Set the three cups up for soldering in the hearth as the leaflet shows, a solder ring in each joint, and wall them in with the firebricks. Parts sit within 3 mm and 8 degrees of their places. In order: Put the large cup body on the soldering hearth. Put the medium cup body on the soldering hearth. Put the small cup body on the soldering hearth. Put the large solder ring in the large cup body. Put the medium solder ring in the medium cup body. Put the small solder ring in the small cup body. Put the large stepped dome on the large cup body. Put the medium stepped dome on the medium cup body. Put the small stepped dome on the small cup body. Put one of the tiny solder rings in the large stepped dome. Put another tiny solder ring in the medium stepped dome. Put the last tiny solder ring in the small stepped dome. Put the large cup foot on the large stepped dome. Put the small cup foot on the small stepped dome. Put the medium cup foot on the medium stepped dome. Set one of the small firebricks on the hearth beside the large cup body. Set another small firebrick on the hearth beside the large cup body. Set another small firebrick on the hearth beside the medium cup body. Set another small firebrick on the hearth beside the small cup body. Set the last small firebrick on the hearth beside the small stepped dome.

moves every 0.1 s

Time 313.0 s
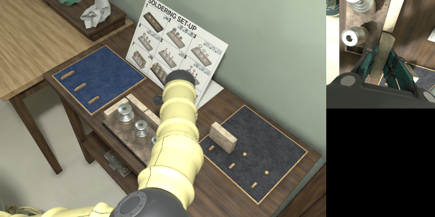C553 R511716390500600500573500568024e495610281

R499514501
R499510500
R500507500
R500505500
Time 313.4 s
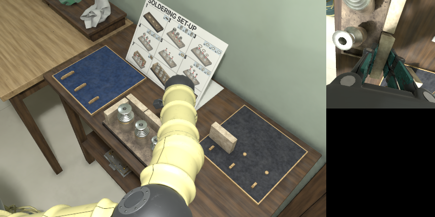C553 R511720390500600500573500568024e496611283

R500503499e503504498
R499501499
hold
hold
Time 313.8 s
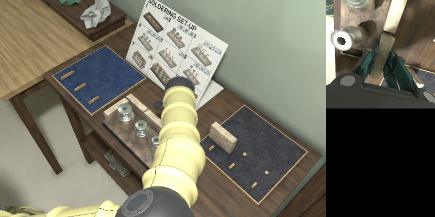C553 R511721390500600500573500568024e497612282

hold
R500500500
R501501500
R500502500
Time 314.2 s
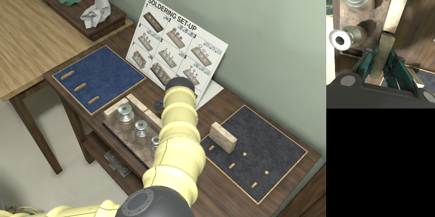C553 R512721390500600500573500568024e497612283

R499503500
R499504500
R500505500
R500505501
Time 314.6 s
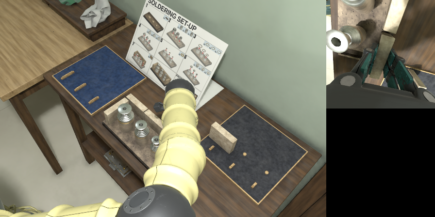C553 R512723390500600500573500568024e497612283

R500504501
R500503500
R499503499
R499502500
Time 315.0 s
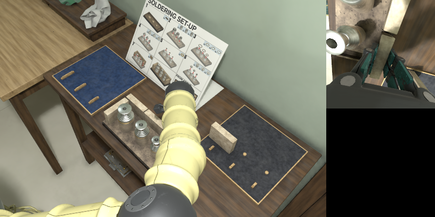C553 R512726390500600500573500568024e498613284

R500501500
R500500500
hold
hold
R499500500500500500515
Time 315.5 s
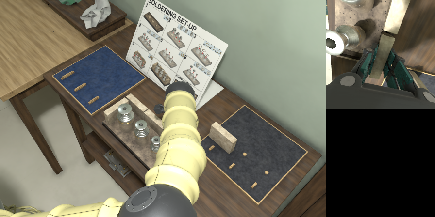C553 R512726390500600500573500568024e498613284

R499500500500500500512
hold
hold
hold
hold
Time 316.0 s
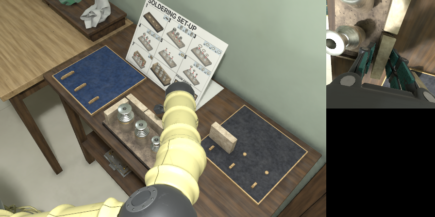C553 R512726390500600500573500568036e498613284

R500497500
R500493500
R500488500
R499484500
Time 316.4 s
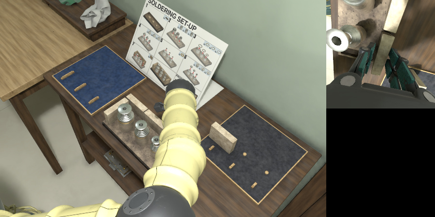C553 R512723390500600500573500568036e497612283

R499482501e497496495
R499481500
R502478500
R506477502
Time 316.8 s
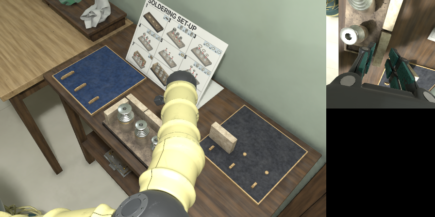C553 R512713390500600500573500568036e495610280

R519484504e500501501
R532492505
R538498505
R539499505500501499500e507509510
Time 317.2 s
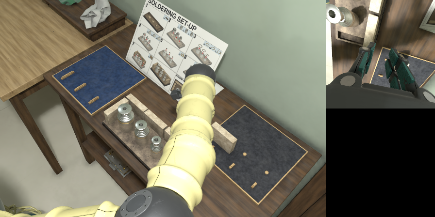C553 R527710392499600500573500568036e496611282

R539498505500502499500
R540499504
R538501504
R534504503
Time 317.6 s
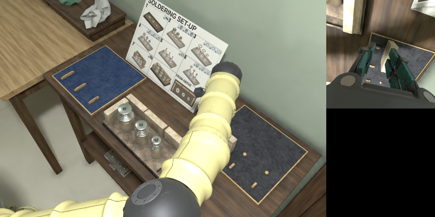C553 R544710394499600500574501567036e499615287

R527506502
R521507502
R513508501e505509505
R507508501
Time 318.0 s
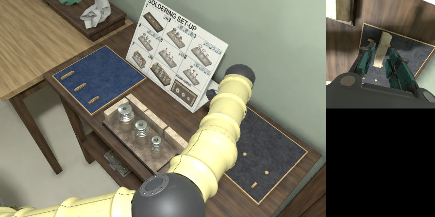C553 R552714395499600500574500567036e502619291

R503506500
R501503500
R499502500
hold
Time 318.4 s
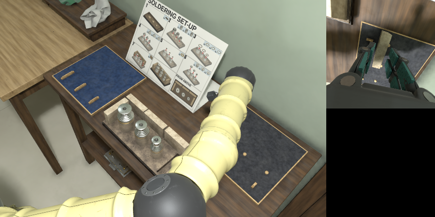C553 R553716395500600500574500567036e502620292

hold
hold
R500502501
R500505501
R500509501
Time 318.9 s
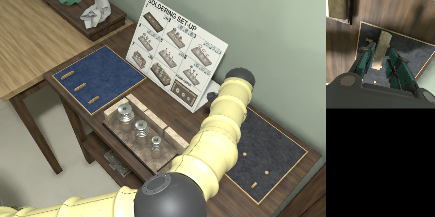C553 R553717395500600500574500567036e502621292

R499511501
R499511501
R500509500
R500508500
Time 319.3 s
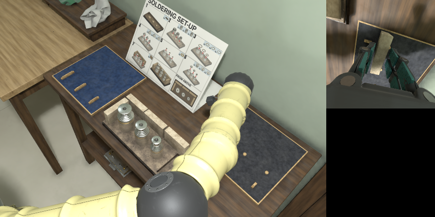C553 R553722395500600500574500567036e503622294

R499508500
R499507500
R499504500
R499502500
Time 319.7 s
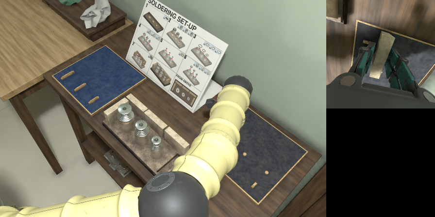C553 R553725395500600500574500567036e504623294

R499500500
hold
hold
R499499500500500500495
R498499501500500500490
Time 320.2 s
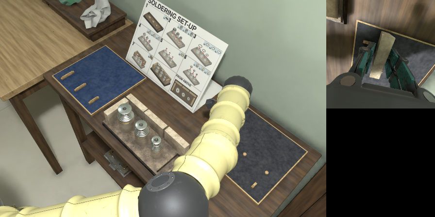C553 R553725395500600500574500567035e504623294

hold
hold
R500499500500500500487
hold
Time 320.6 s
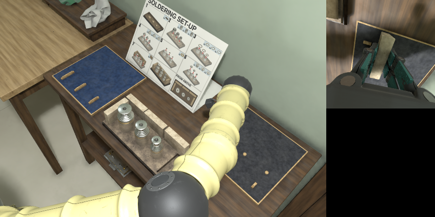C553 R553725395500600500574500567024e504623294

hold
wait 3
R499497500
R499494500
R499491500e500499498
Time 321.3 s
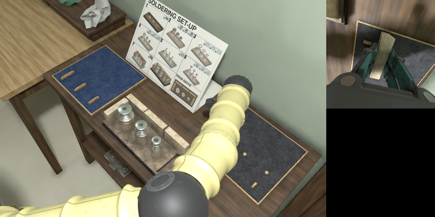C553 R553724395500600500574500567023e503623294

R499487501
R499482501
R499479502
R499476502499503500500
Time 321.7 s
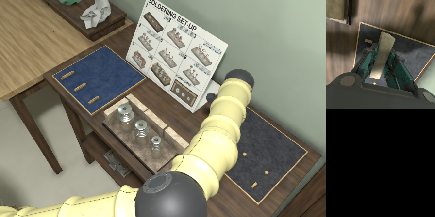C553 R553717395500600501574500567023e502621293

R499476501499506500500e496492498
R496476499500509500500
R493476497500511500500
R490478495500514500500
